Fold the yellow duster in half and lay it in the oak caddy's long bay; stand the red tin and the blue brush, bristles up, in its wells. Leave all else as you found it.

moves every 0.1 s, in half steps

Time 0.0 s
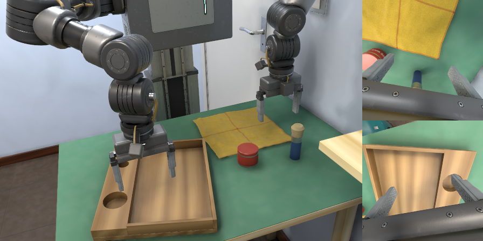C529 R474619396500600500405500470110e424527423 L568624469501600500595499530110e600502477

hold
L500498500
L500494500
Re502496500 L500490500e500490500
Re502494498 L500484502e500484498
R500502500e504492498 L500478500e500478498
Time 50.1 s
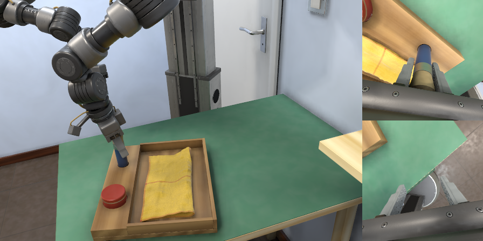C529 R420618502505598479403509521070e356534521 L451628442522597511457500590034e485525432

L500510500
L500510500
L500510500
L501510501
L499510501
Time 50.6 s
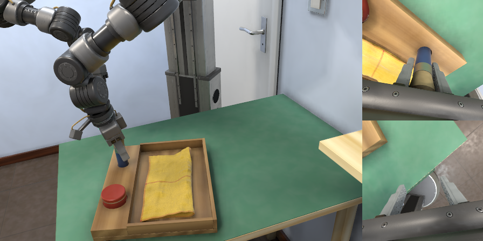C529 R420618502505598479403509521070e356534521 L451631442522597510457500590034e484527433

L500510500
L500512500
L500510500
L500506500
hold
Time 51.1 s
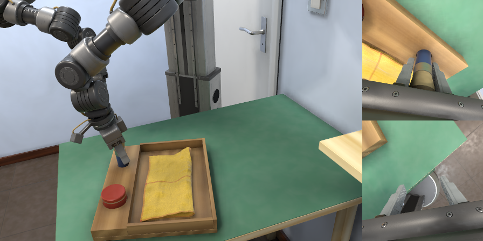C529 R420618502505598479403509521070e356534521 L451634442522597510457500590034e484528435

hold
L500500500500500500519
L500498500
L500496500
L500490500
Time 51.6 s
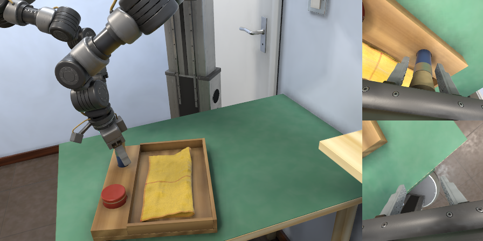C529 R420618502505598479403509521070e356534521 L451633442522597510457500590053e484528435

L500470500
L500448500
L500428500
L503418500e507434471
L504414498e505422473
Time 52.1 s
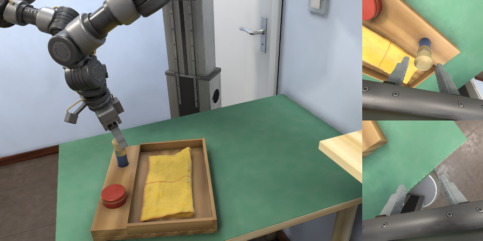C529 R420618502505598479403509521070e356534521 L451617442521597510458500591053e486518429

L510416495500500500516e510420474
L532424482e533434465
L553438470501500499500e553446461
L562458464
L553474470
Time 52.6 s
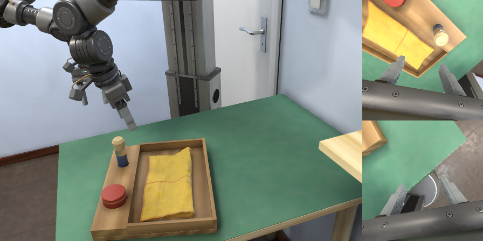C529 R420618502505598479403509521070e356534521 L462601435522597510457500590069e496502420

L530488484
L508496497
L499500501
hold
hold
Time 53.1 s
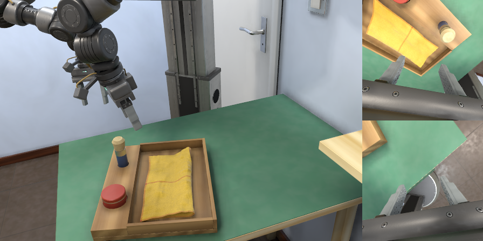C529 R420618502505598479403509521070e357534521 L464600434522597510457500591069e500500418

hold
hold
hold
hold
hold
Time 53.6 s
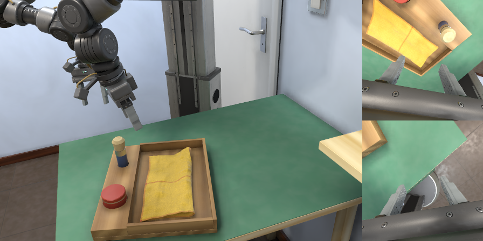C529 R420618502505598479403509521070e357534521 L464600434522597510457500590069e499500418

hold
hold
hold
hold
hold
hold
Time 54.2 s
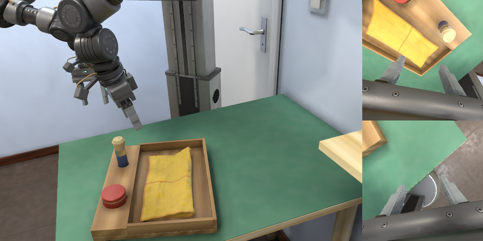C529 R420618502505598479403509521070e357534521 L464600434522597510457500590069e499500418

done
